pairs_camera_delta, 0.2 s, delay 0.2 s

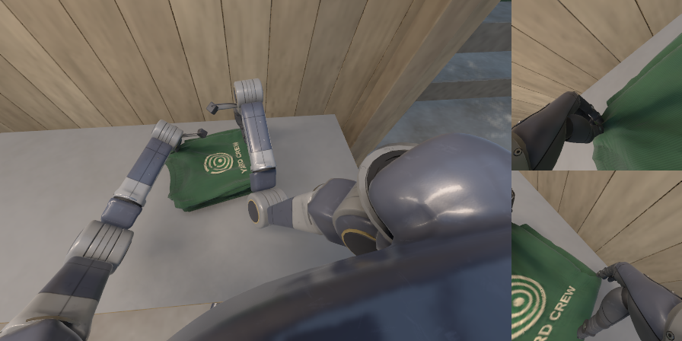R -48 -152 728, 7 62 78, -25 -75 62, 96, tips 16 -12 123, 21 102 126, 4 106 125, -13 107 121, -28 104 102. L -314 -90 761, -22 52 83, 32 84 -44, 0, tips 14 -40 125, 20 -55 126, 2 -49 126, -13 -47 122, -28 -49 109. Base. Head -28 58. Camera 687, 0 -53 -85

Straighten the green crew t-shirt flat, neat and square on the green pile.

R: position x=+0 y=+0 z=+0 thumb thumb_x=+0 thumb_y=+0 thumb_z=+0 index index_x=+0 index_y=+4 index_z=-2 middle middle_x=+0 middle_y=+0 middle_z=+0 ring ring_x=+0 ring_y=+0 ring_z=+0 little little_x=+0 little_y=+0 little_z=+0 | L: position x=+5 y=-1 z=-24 rotation rx=+4.0 ry=+5.7 rz=+8.5 thumb thumb_x=+6 thumb_y=-40 thumb_z=-22 index index_x=-1 index_y=+24 index_z=-11 middle middle_x=+4 middle_y=+11 middle_z=-6 little little_x=+0 little_y=-1 little_z=+0 | base forward=+0 left=+0 turn_left=+0.0 | head pan=+0.1 tilt=+0.0
